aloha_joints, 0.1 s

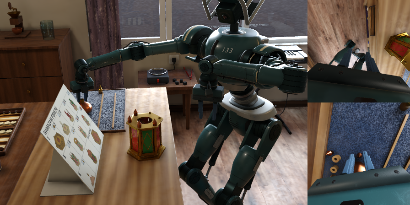R joints 72 51 -73 47 -115 84 -93, 542 -562 48, -2 -26 -97, -100 3 1, 26. L joints 112 55 -101 129 -75 88 -71, 338 192 197, 0 0 -100, 60 -80 0, 40. Torso joints 343. Base. Camera 1233 1194 880, -49 -76 -42, -83 56 -3
[1.963, 0.962, -1.754, 2.254, -1.308, 1.542, -1.232, 0.37, 1.264, 0.896, -1.280, 0.815, -2.005, 1.469, -1.615, 0.24, 0.343, 0.000, 0.000, 0.000]

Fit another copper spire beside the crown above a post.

[1.963, 0.962, -1.754, 2.254, -1.309, 1.542, -1.232, 0.37, 1.240, 0.882, -1.282, 0.792, -2.003, 1.437, -1.617, 0.22, 0.343, 0.000, 0.000, 0.000]
